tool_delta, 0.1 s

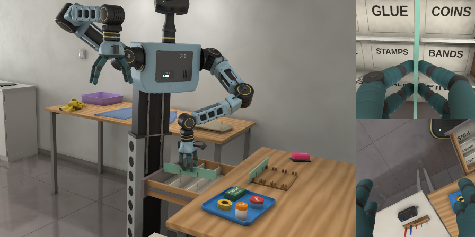R -229 159 1297, 0 100 0, 85 0 52, 112, tips 19 -66 131, 19 66 131, -19 66 131, -19 -66 131. L 75 581 1580, 9 100 3, -48 7 -87, 0, tips 19 8 130, 19 -7 131, -19 -7 130, -19 8 130. Base. Camera 1411, 1 22 98, 100 -5 0

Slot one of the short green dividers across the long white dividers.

R500500500500500500500 L497500516500498500500t500488494i500521488m500520489r500480489 B500500500
